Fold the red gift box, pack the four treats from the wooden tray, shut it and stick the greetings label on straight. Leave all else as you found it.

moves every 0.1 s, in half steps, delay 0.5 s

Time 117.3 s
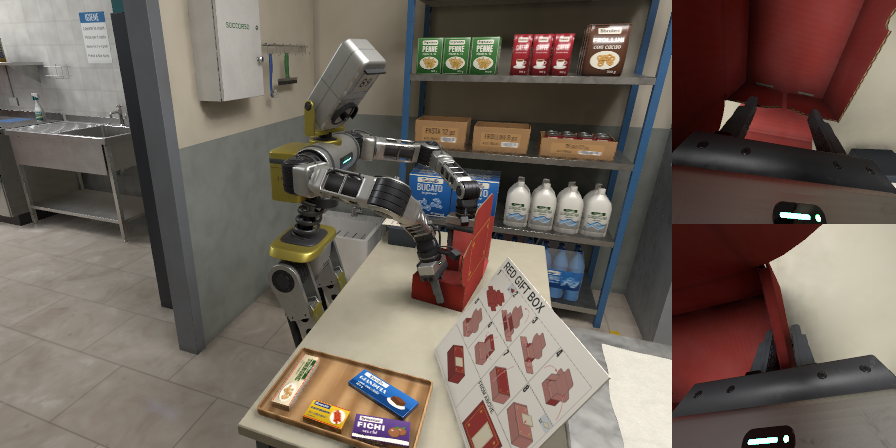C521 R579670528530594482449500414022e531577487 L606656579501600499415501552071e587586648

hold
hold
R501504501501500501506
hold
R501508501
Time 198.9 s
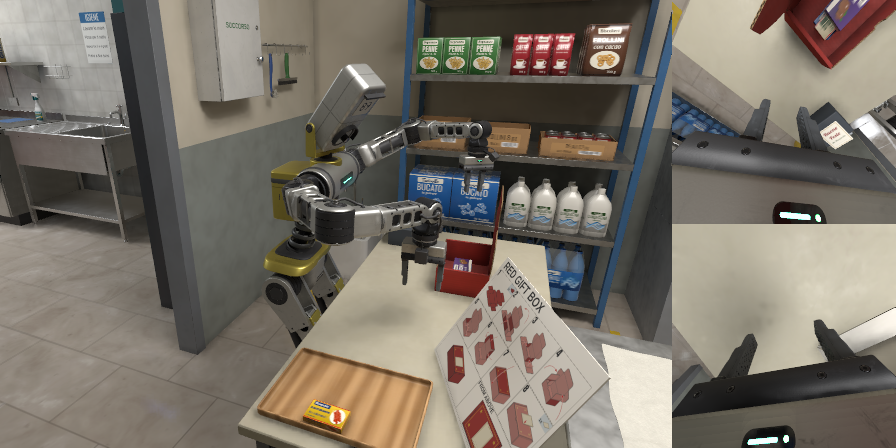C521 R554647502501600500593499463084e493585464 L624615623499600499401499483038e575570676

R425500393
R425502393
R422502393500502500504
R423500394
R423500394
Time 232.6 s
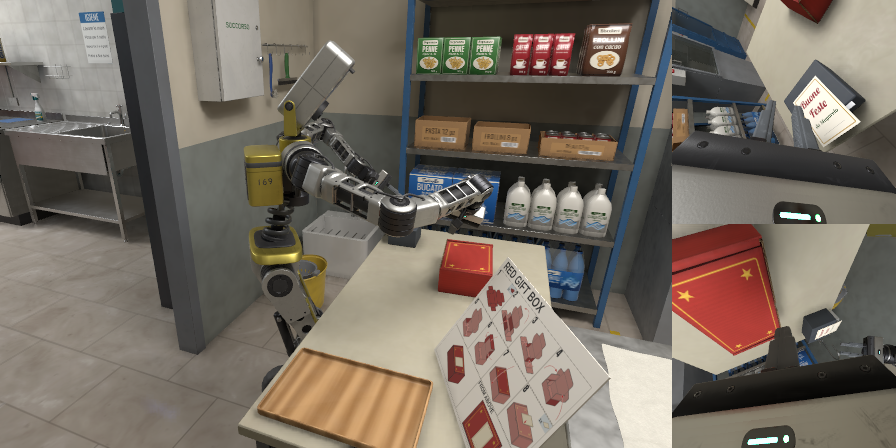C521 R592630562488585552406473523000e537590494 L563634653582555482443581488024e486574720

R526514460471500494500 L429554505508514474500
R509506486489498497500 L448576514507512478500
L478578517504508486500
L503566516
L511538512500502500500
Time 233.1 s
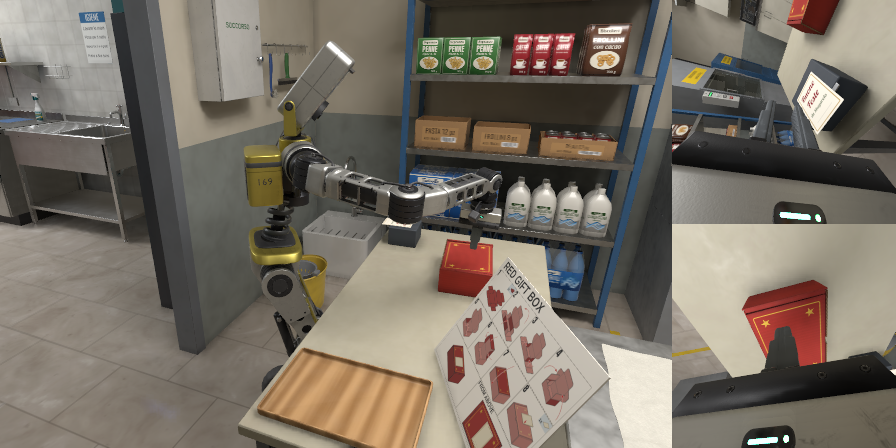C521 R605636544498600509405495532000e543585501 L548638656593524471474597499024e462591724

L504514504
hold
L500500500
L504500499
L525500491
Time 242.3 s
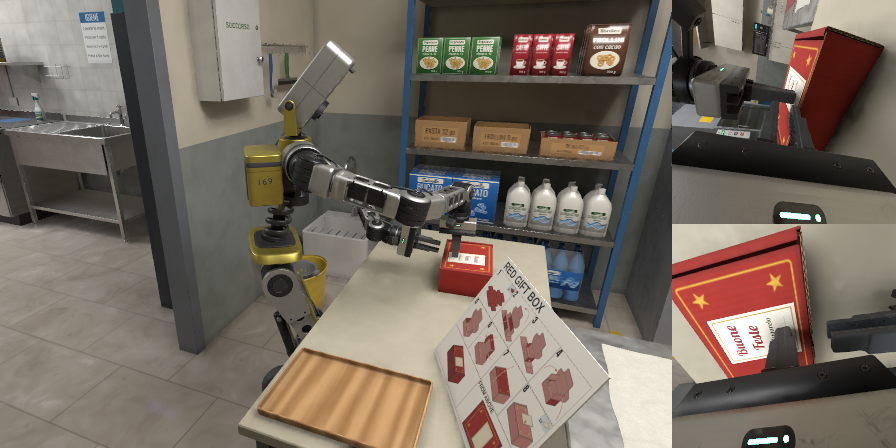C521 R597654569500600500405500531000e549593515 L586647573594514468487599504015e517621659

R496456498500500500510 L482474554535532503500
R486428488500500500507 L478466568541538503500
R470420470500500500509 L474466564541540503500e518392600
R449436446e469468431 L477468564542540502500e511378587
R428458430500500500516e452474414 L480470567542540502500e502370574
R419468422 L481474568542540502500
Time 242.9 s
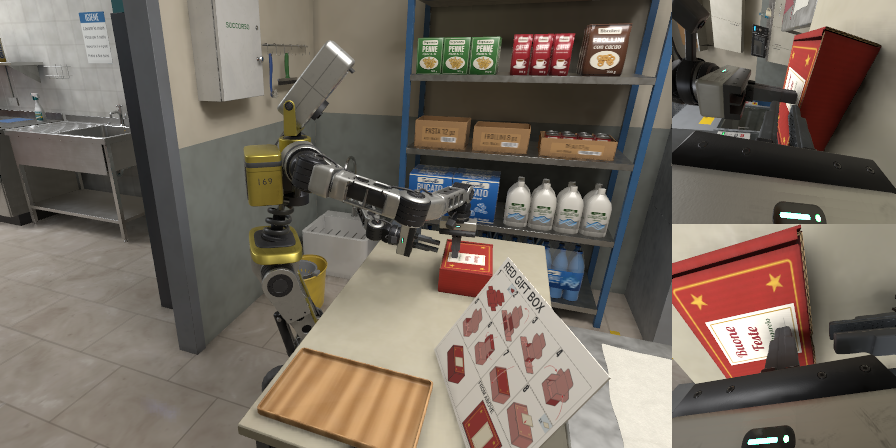C521 R597654569500600500405500531000e550593515 L585647575592516464487599510015e518619662

R418472421500500503511 L485476570541538501507
R418474421 L490478579529540487500
R418476421500500503510 L494480586516542472507
R418474421 L498488593509542465500
R418472421500500500510 L502492595507542464507
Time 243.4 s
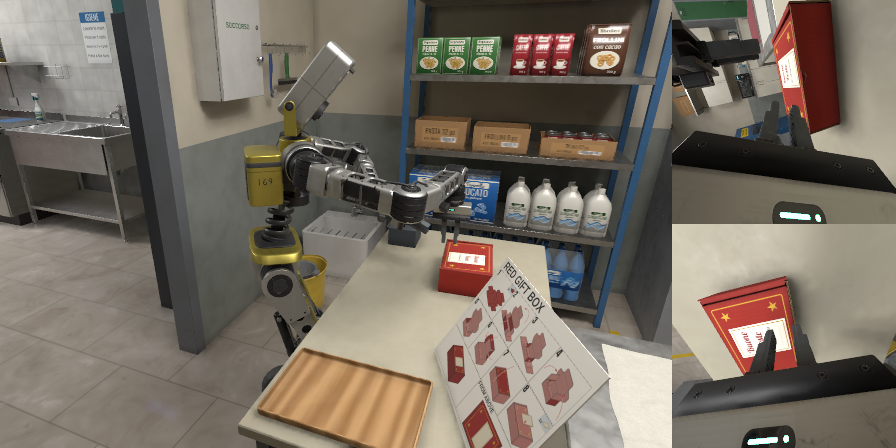C521 R587637559501600500405501531024e543585501 L579638593575536444495587549015e521591688

R419474420 L507498597507542464500
R424476425 L507500594507540466500
R451486455500500503500 L503500560505526479500
R482496484 L499498520
L501498499
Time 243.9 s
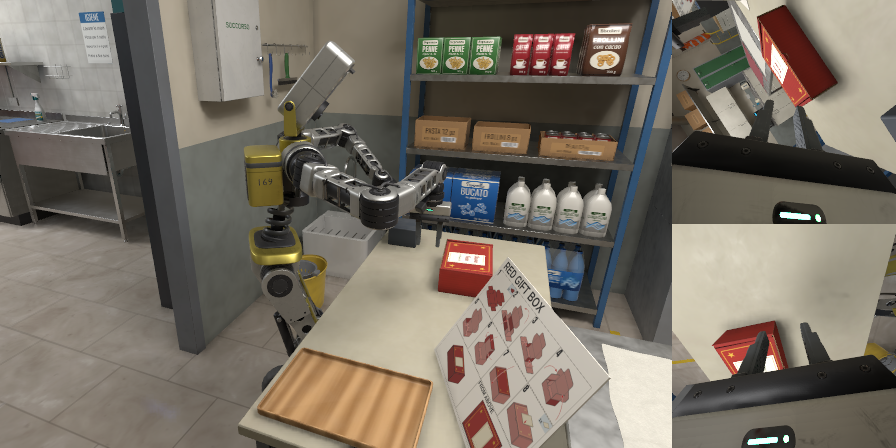C521 R563629536500600500405500531055e516579477 L576632616557538427534570563036e502585710

hold
hold
hold
hold
L500500497
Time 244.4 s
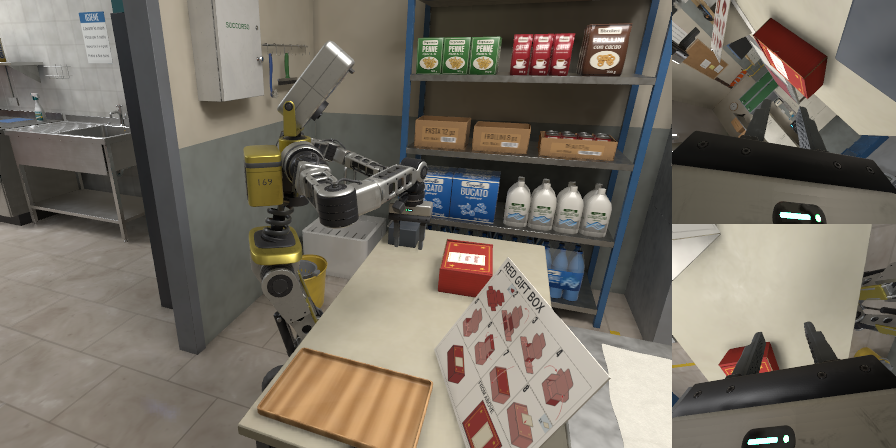C521 R550625523500600500405500531055e501576471 L577632632546532417561557555036e492596714

hold
L499500499
hold
hold
B500500498
B501500491
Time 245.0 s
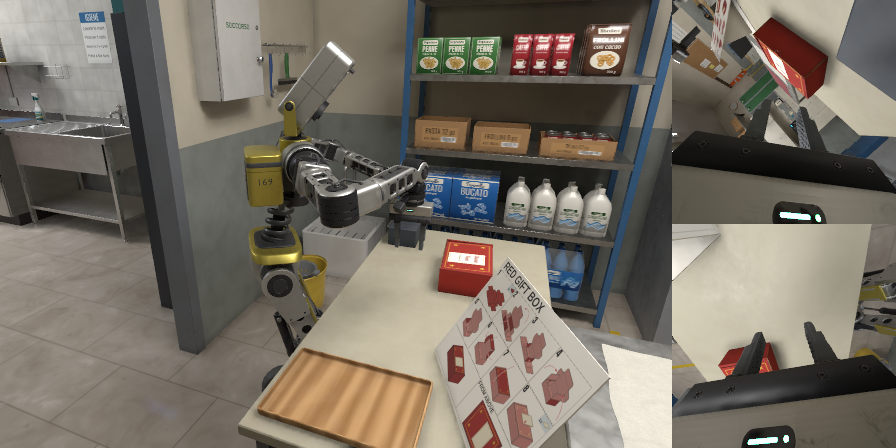C521 R551625523500600500405500531055e501576471 L577632632546532417560558555036e493596714

B501500481
B501500471
R499500499 L500500497 B501500462
B502500453
R499500499 B502500445
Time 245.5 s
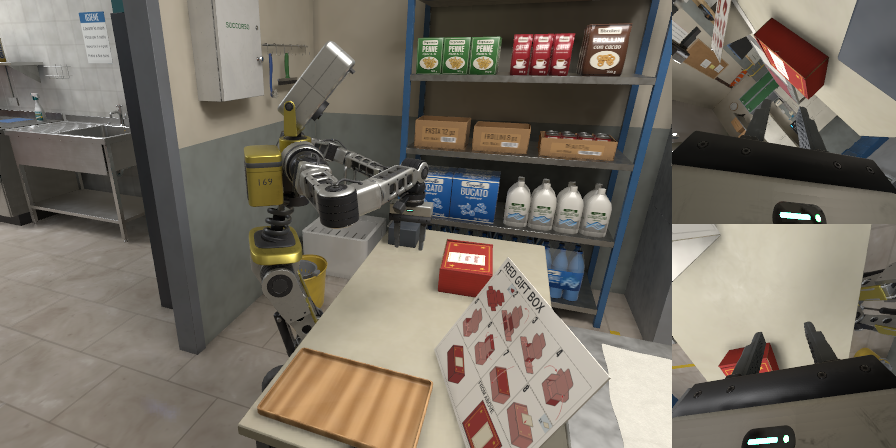C521 R550625523500600500405500532055e501576471 L577632631545532417561558555036e493596714

B502500438
B502500432
B503500427
L501500499 B503500422
R499500499500502500500 B503499420
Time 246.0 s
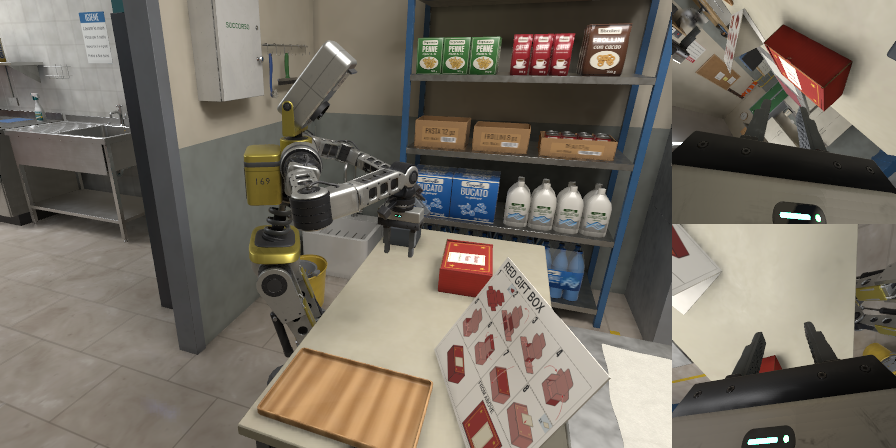C521 R541625511500600500410500544055e487576467 L582632615533532411567558546036e507596709

R499500499 L499500499 B503499418
B503500418
B502500419
B502500422
B503500425
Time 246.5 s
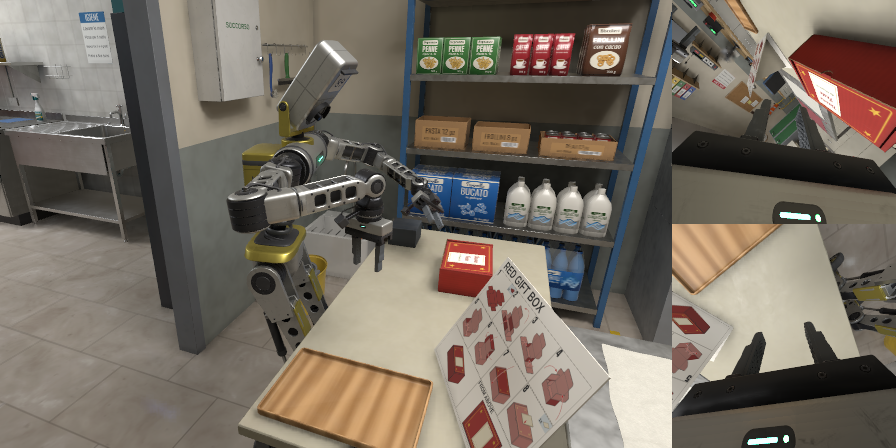C521 R517625492500600500425500567055e454576464 L584632581509532406577558526036e537596693

B503500429
B502500435
B502500442
B502500450
R503500500 L501500501 B502500458
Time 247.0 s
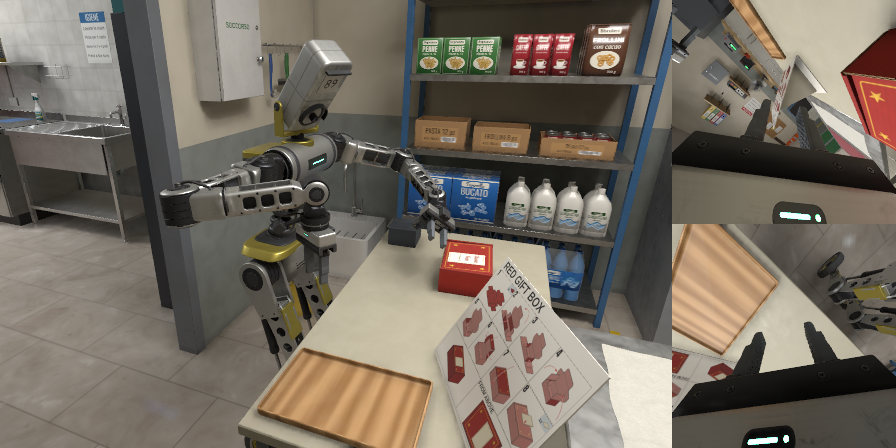C521 R485625479500600500449500586055e416576471 L576632544480532407582558502036e564596665

B501500467
L501500501 B501500476
L501500501 B500500486
R503500500500498500500 L503500503
hold
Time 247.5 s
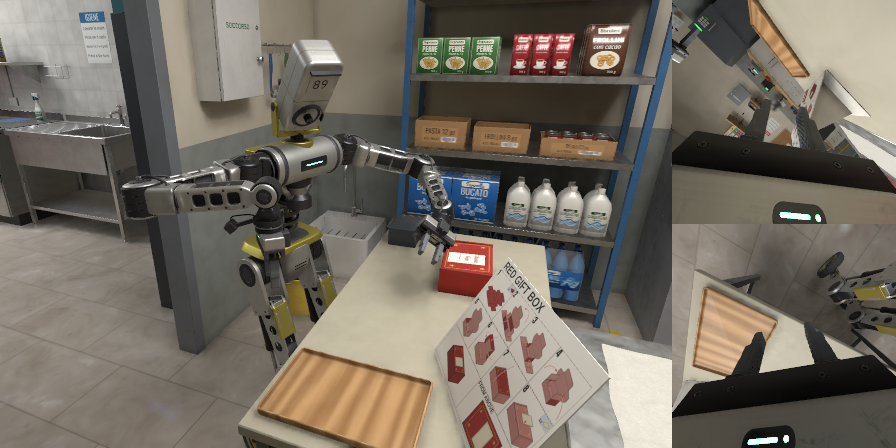C521 R460625476500600500469500595055e390576484 L563632519460532414580558485036e579596638

hold
hold
hold
L527516462502490496500
L555532423502482493500
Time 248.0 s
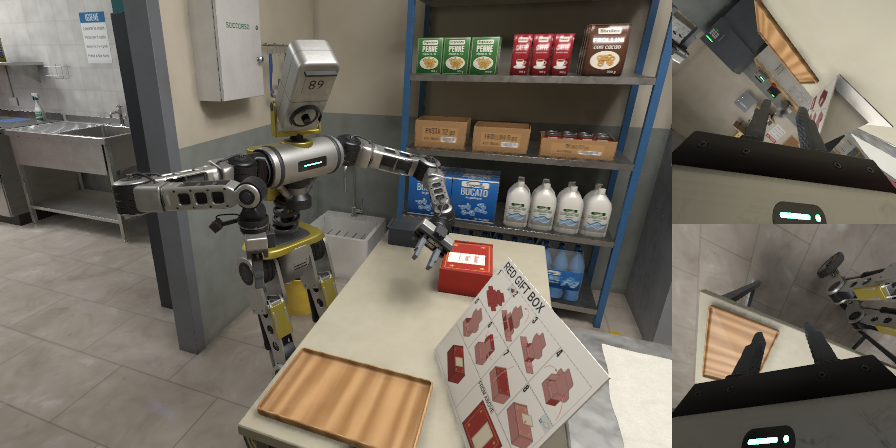C521 R454625476500600500474500597055e383576489 L559632514455532416579558480036e582596629

L566538406500478492500
L567538407502478490500
L563536405502478490500
L553536406502478490500
L528536415
L509528430500494497500
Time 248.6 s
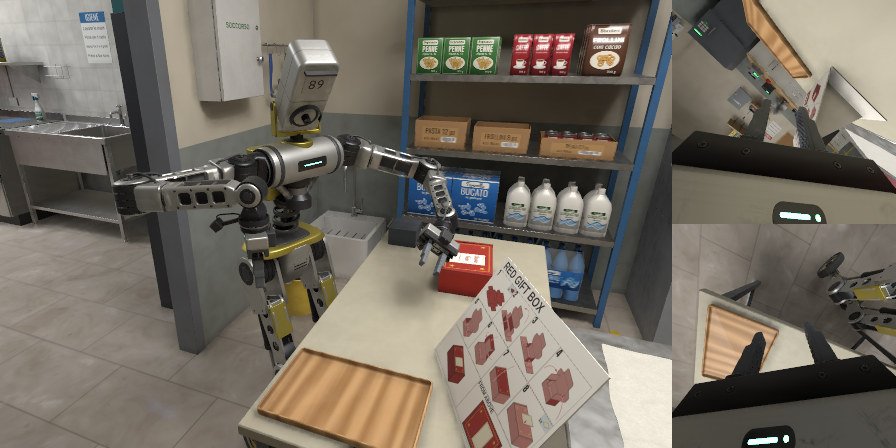C521 R454625477500600500474500597055e383576489 L565635506462533414582556485036e582597623

L501516459
hold
hold
L500500500
hold
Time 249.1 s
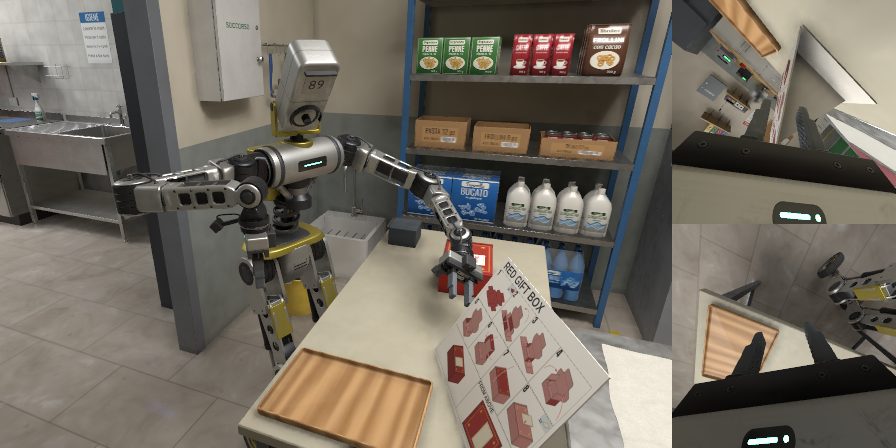C521 R454625476500600500474500597055e383576489 L579645482479537409587550500036e575603599

L499502496
L494508478
L486514461
L482518454
L486516458
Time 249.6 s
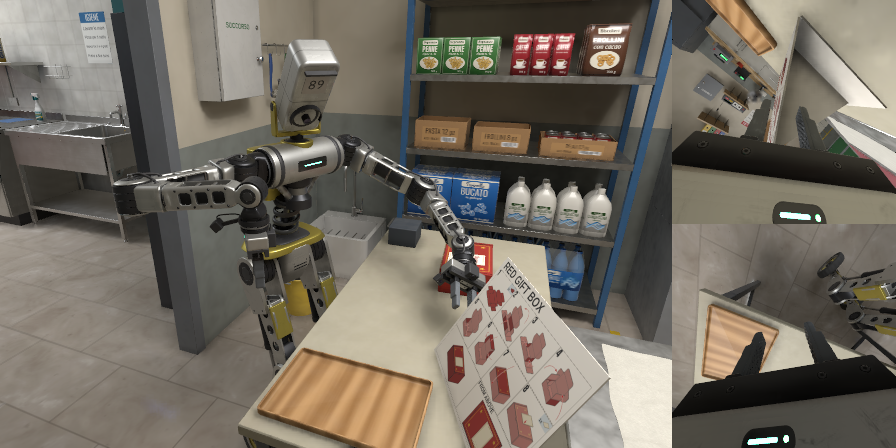C521 R454625476500600500474500597055e383576489 L579647477480537409587549501036e571605593

L493510474500500500500
L498506489
hold
hold
L500500500
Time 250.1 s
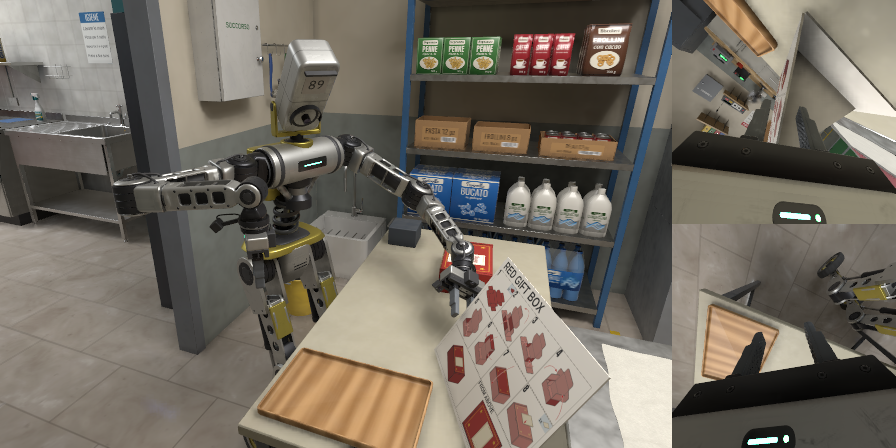C521 R454625476500600500474500597055e383576489 L577650470480537409587549501036e565607585

L500500500500500500464
hold
hold
hold
hold
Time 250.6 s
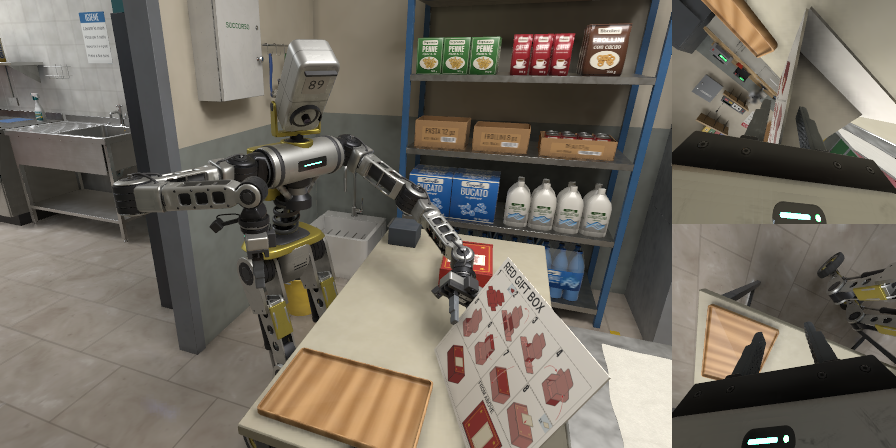C521 R454625476500600500474500597055e383576489 L576651467480537409587550500036e561608580

hold
hold
hold
L503502500
hold
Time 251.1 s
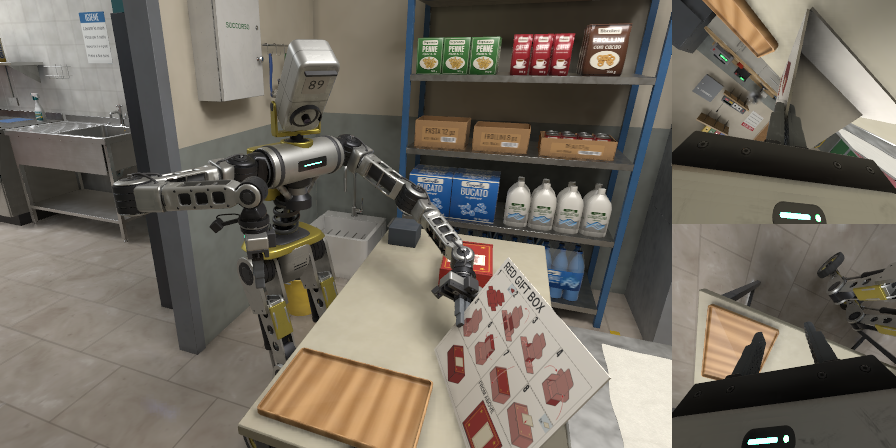C521 R454625476500600500474500597055e383576489 L576651467479536409587550500003e561608580

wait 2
Le506488500
hold
Le507482496
Le506478495
hold
Le502480493
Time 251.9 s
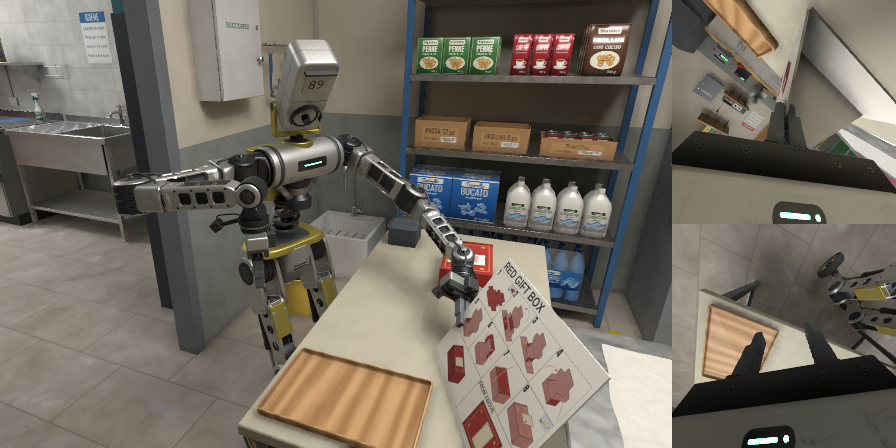C521 R454625476500600500474500597055e383576489 L576651467479536409587550500003e561608579

hold
L500504500e501480489
Le499478490
hold
L498504507e508480503
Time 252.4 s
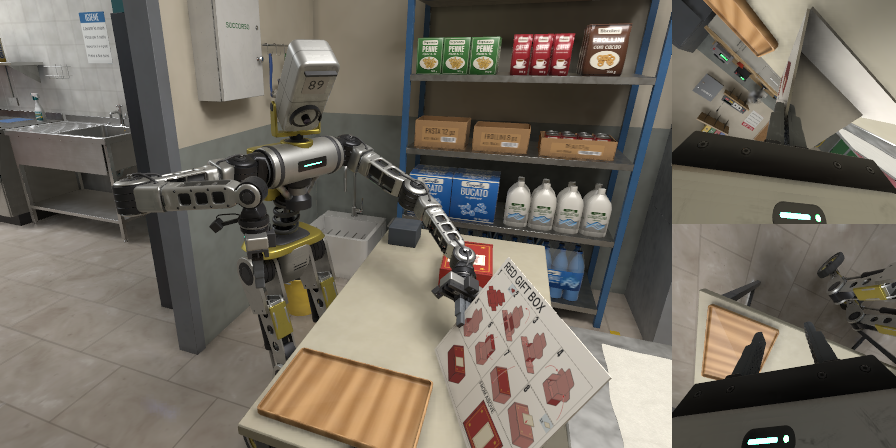C521 R454625476500600500474500597055e383576489 L576651467479536409587550500003e562604578

L497504527501494499500
L492506548503490500500
L481506566503488500500
L471506575503488500500
L464504579503486500500
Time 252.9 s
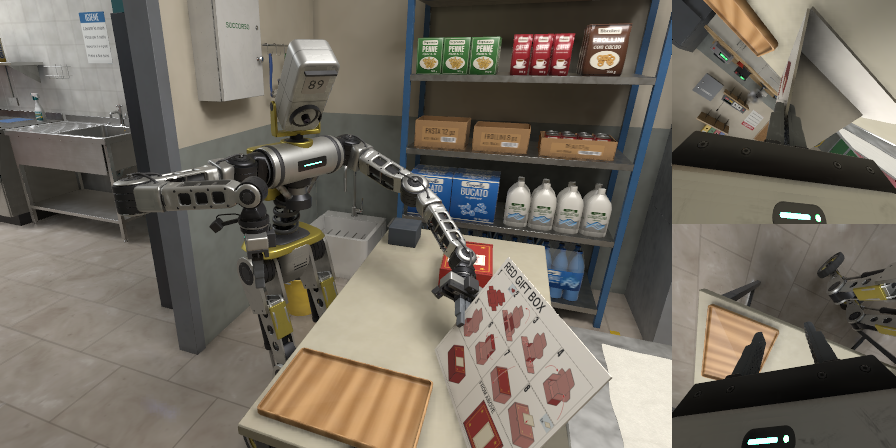C521 R454625476500600500474500597055e383576489 L576651467480536409587550500003e563598577

L461504576501486499500
L458502573501486499500
L455502570501484499500
L454502569501484499500
L456502567500486500500
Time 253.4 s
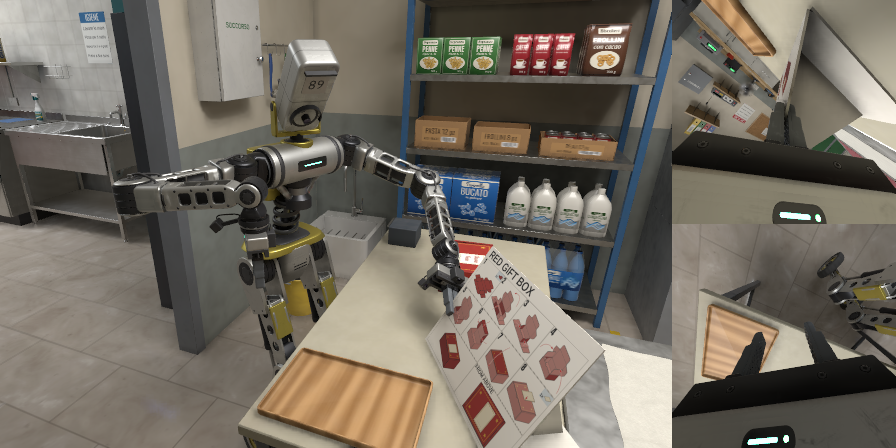C521 R454625476500600500474500597055e383576489 L572651481491536407586550511003e574600595

L456500567500488500500e463550566
L454500569500488500500e461544565
L455500570501488499500
L457500569500490500500
L458500570500494500500
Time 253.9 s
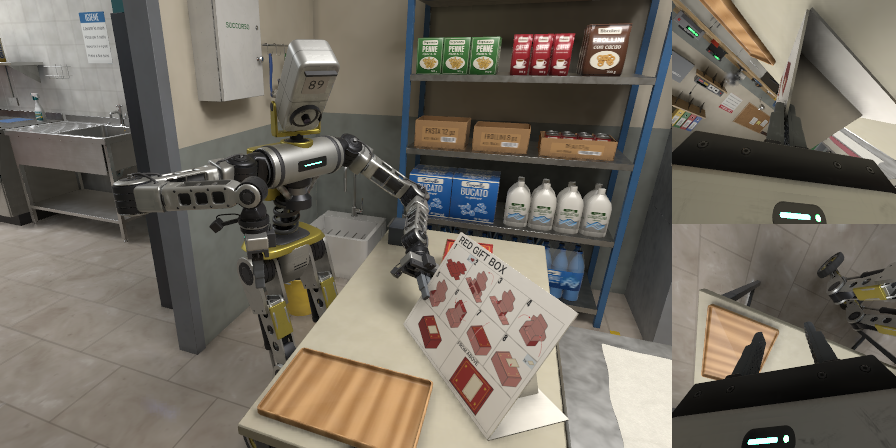C521 R454625476500600500474500597055e383576489 L560651500505537407583550525003e571619619

L461500573500496500500
L462500575
L466500576500502500500
L471500578499506499500
L475500579499510499500
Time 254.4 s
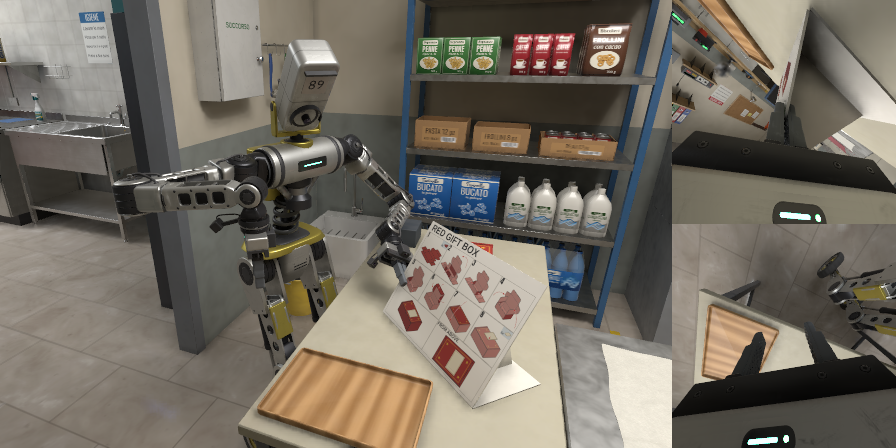C521 R454625476500600500474500597055e383576489 L548651518516537408580550534003e561630636

L480500580499516499500
L489500580499522499500
L496500579499528499500
L501498575499530499500
L505498563499530499500
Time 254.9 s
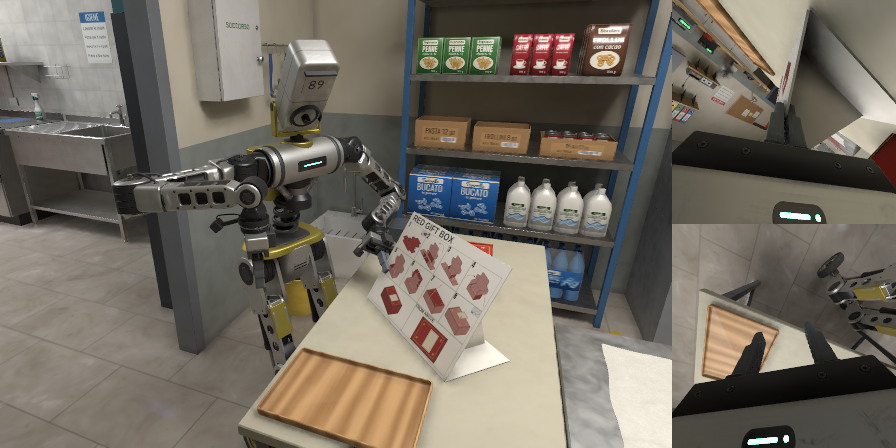C521 R454625476500600500474500597055e383576489 L539651539514537408580550532003e556627655

L507500550500528497500
L511500544500528497500
L513502547500532497500e473480530
L517502552500534497500
L522502551500534497500
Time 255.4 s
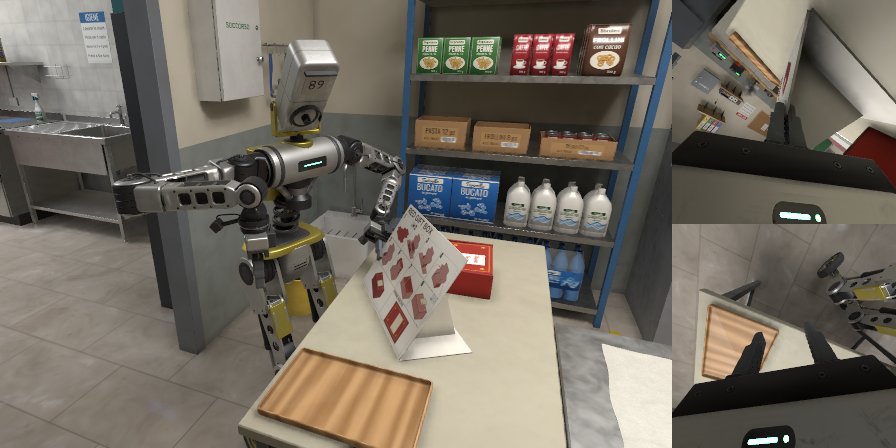C521 R454625476500600500474500597055e383576489 L536651559491537407586550512003e557606674

L519502548500532497500
L518502543500530497500
L513502532499524499500
L506502516
hold
